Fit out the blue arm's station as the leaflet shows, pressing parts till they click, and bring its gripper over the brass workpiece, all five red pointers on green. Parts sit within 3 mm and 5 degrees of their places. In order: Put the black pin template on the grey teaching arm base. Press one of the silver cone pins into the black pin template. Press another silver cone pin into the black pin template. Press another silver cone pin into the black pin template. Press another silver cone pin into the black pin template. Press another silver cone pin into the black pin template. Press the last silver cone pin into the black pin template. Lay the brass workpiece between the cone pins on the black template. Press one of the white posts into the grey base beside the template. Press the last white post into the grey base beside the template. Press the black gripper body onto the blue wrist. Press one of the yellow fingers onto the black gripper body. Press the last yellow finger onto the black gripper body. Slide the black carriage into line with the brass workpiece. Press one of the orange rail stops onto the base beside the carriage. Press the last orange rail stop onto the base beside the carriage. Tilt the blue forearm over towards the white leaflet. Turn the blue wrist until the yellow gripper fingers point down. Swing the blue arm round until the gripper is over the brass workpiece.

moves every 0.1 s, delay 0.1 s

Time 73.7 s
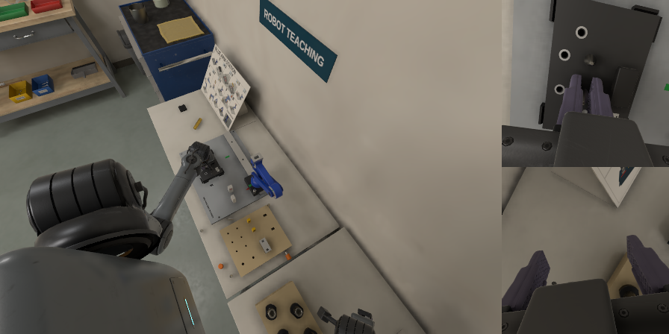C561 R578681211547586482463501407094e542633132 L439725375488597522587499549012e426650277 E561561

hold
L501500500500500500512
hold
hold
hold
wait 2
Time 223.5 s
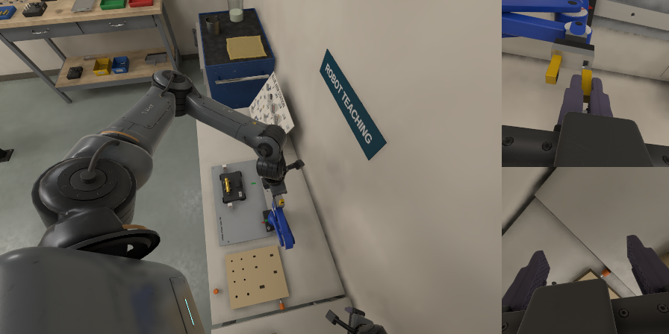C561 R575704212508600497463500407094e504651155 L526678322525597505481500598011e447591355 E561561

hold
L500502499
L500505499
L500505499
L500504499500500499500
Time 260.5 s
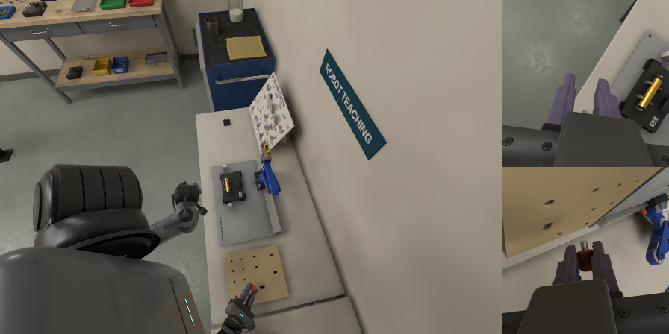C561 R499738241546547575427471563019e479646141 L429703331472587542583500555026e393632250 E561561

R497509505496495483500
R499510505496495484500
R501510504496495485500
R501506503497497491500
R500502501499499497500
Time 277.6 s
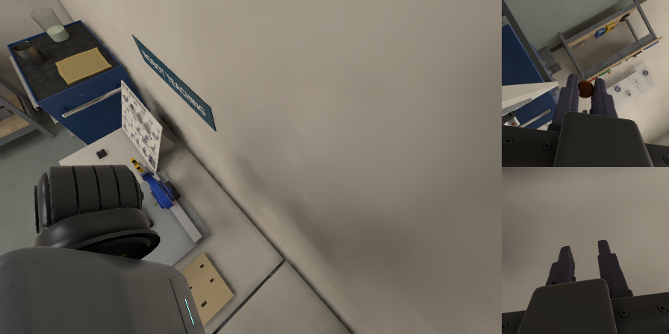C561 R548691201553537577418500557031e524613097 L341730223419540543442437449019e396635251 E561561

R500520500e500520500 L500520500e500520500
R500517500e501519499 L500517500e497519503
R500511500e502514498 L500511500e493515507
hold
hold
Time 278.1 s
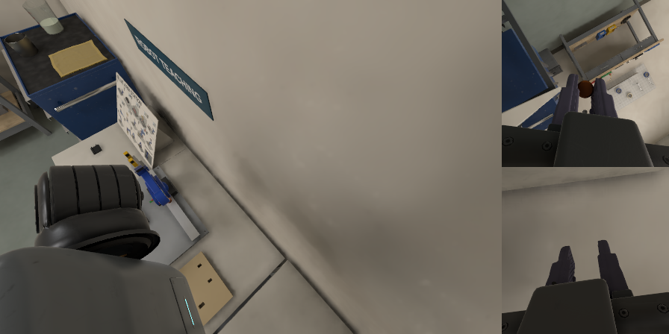C561 R548690202553536577418500557031e525612097 L341728223419540543442437449019e394634253 E561561

hold
R500501500
hold
E504502
E523507
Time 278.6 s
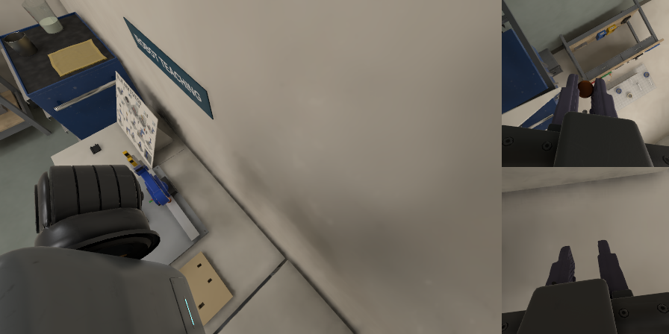C561 R548689201553537577418500557031e525612097 L341728223419540543442437449019e394634253 E561561

E552515
E577522
E584524
E568520
hold
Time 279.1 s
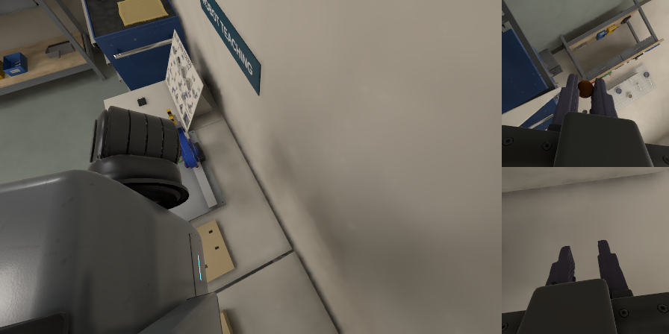C566 R535688189574537556439500580031e481610097 L345726273436540566429437470019e405633286 E579567

hold
hold
hold
hold
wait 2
L502488503496499497500
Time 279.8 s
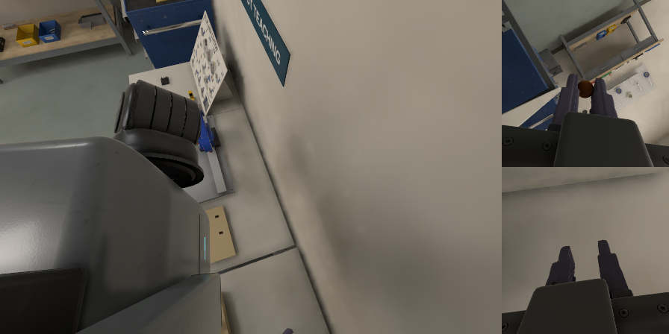C568 R531688186579537549447500585031e468610100 L350726288443540572426437477019e410632295 E585568

L504474507493498494500
L505469520491497492500
L511475531489496491500
L517480539488496490500
L520485544488496490500
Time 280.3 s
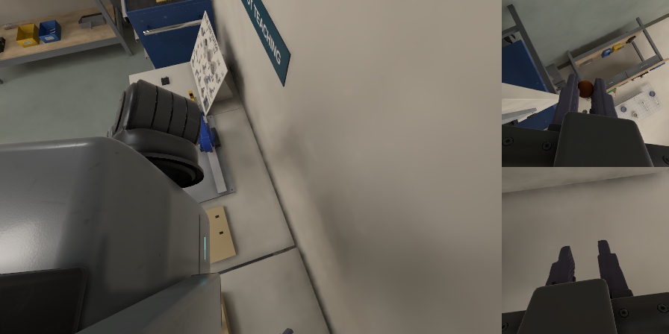C568 R531688186579537549447500585031e468610100 L353715296446556563420443482018e409625323 E585568

L520487545488495490500e521469561
L520489545487495490500e521463555
L521490544487496490500
L522491544487495490500
L523492544487495490500
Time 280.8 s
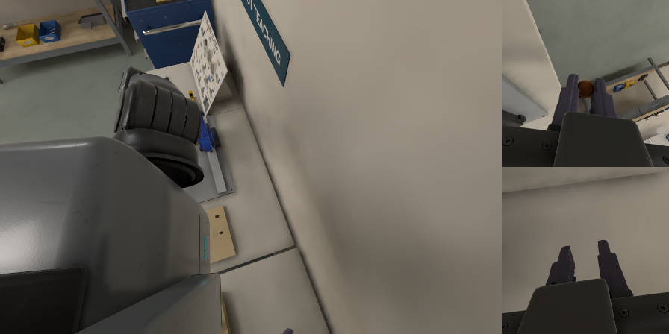C568 R531688186579537549447500585031e468610100 L364708320454578543412455487019e421608355 E585568

L524492544487495490500
L525491543487495490500
L526492542487495490500
L526492542487495491500
L527492542487495491500
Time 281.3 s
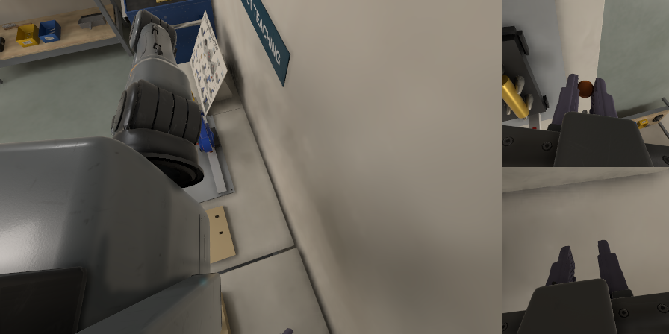C568 R531688186579537549447500585031e468610100 L378703343467593518406469487018e438585373 E585568

L529492542487495491500
L530493540487495491500
L532493539487494491500
L534493537487494491500
L536493535486495491500
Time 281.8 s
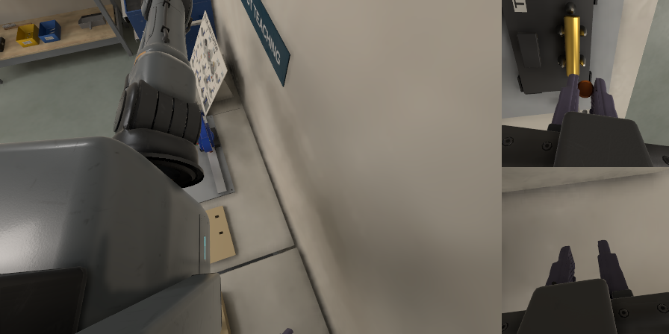C568 R531688186579537549447500585031e468610100 L394699366482598492403481483019e451570378 E585568

L538494534486495491500
L540495531487495492500
L543497528487495492500
L546500524486495491500
L548503519486495491500
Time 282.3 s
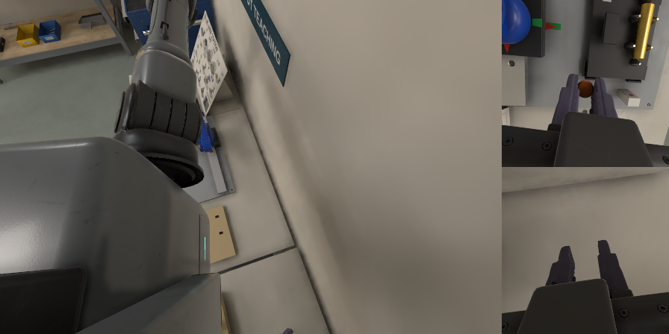C568 R531688186579537549447500585031e468610100 L413696383498595469403491478018e453568379 E585568

L547510512487495492500
L544519505487495492500
L532525499490496494500
L515527494495498497500
L505521494
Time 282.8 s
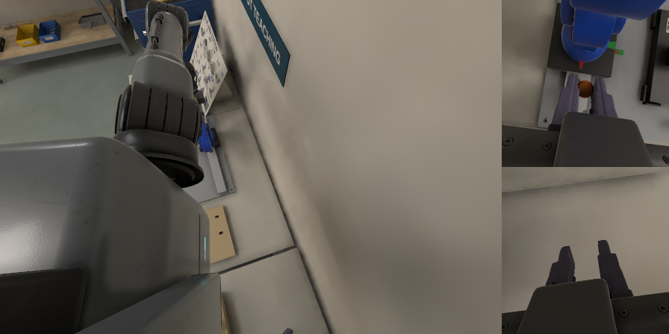C568 R531688186579537549447500585031e468610100 L439703390517582446405499470018e446584376 E585568

hold
hold
hold
hold
L500503500
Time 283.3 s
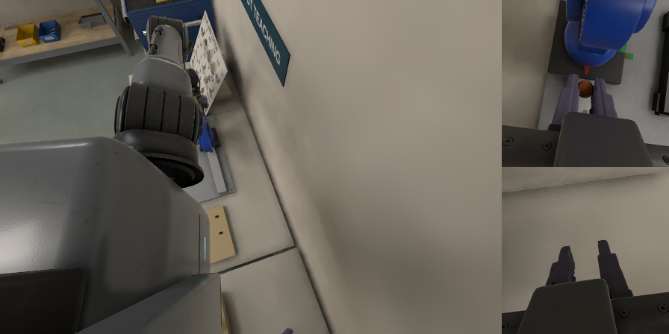C568 R531688186579537549447500585031e468610100 L440709388518582445405500470018e444589374 E585568

L499504501
L499504501
L500504500
L500505499
L500505500
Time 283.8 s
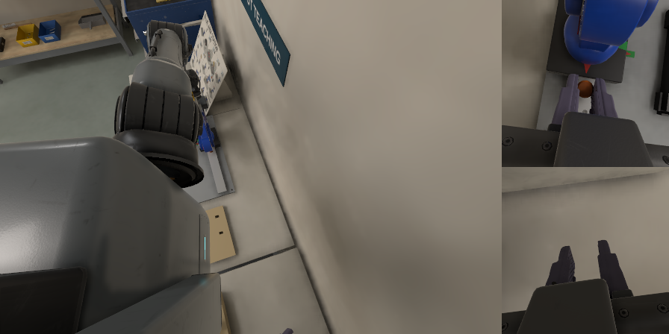C568 R531688186579537549447500585031e468610100 L440710389518582445405500470018e444592373 E585568

L500505501
L499506501501500501500
hold
hold
L500500500
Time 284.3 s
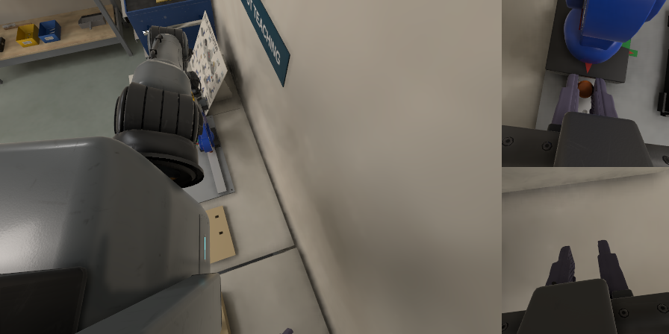C568 R531688186579537549447500585031e468610100 L440713389517582445405500470018e443594372 E585568

hold
L500500500
L500501500
L500503500
L499504500
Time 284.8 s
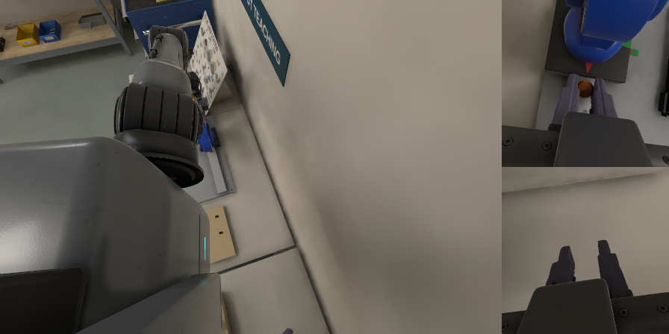C568 R531688186579537549447500585031e468610100 L440713388517582445405500470018e444594372 E585568

L499504500
L499506500
L500508500
hold
hold
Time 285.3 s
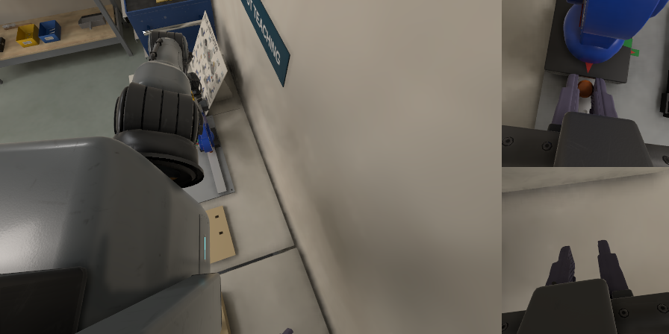C568 R531688186579537549447500585031e468610100 L440714388517581444405500470018e443596371 E585568

L499503500
L499500500
L499499500
hold
hold
